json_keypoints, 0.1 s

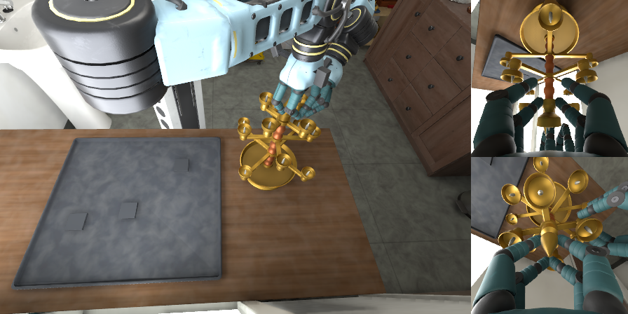R 430 -75 324, 12 -3 -99, 26 97 0, 18, tips 18 -17 130, 19 17 130, -19 4 126, -19 -5 126. L 422 10 267, -8 -70 -71, 99 -11 0, 34, tips 19 25 131, 19 -25 131, -19 -17 133, -19 16 133. Base. Camera 527 -448 686, -29 44 -85, 79 61 5
{"right": {"points": [416.3, -71.7, 443.5, 425.3, -93.2, 324.3, 435.2, -56.8, 324.4], "thumb": [18.2, -17.0, 129.7], "index": [18.6, 16.9, 130.3], "middle": [-18.6, 4.4, 126.3], "ring": [-18.6, -5.1, 126.3]}, "left": {"points": [431.4, 94.5, 352.0, 449.0, 6.9, 267.5, 395.5, 12.9, 267.3], "thumb": [18.8, 25.1, 131.3], "index": [18.6, -24.9, 130.7], "middle": [-18.6, -16.7, 133.3], "ring": [-18.6, 16.4, 133.0]}, "base": [0.0, 0.0, 0.000]}

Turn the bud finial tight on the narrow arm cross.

{"right": {"points": [414.5, -72.9, 445.0, 414.2, -91.0, 325.8, 432.5, -77.3, 325.9], "thumb": [18.5, 10.7, 114.3], "index": [18.6, -23.8, 102.6], "middle": [-18.6, -24.3, 104.5], "ring": [-18.6, 23.4, 105.4]}, "left": {"points": [430.8, 93.8, 351.8, 448.4, 6.3, 267.2, 395.3, 12.2, 266.9], "index": [18.6, -24.9, 130.6], "middle": [-18.6, -4.2, 129.7], "ring": [-18.6, 3.5, 128.6]}, "base": [-0.1, -0.1, 0.000]}
